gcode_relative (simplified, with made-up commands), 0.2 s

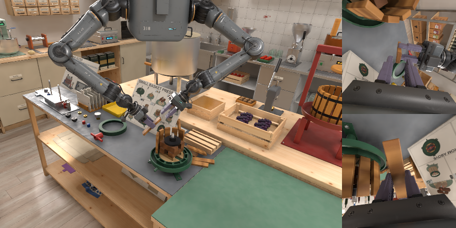R 249 -63 163, 0 70 -71, -100 0 0, 29. L 251 8 224, 0 -70 -71, 0 -71 70, 30. Base. Camera 1358 -256 817, -86 23 -46, 23 97 5

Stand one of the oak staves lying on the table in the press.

T1 G91 G1 X0.0 Y0.0 Z0.0 A0.0 B0.0 C0.0 S0.0
T2 G91 G1 X-0.6 Y0.6 Z-0.3 A-0.4 B0.0 C0.0 S29.8
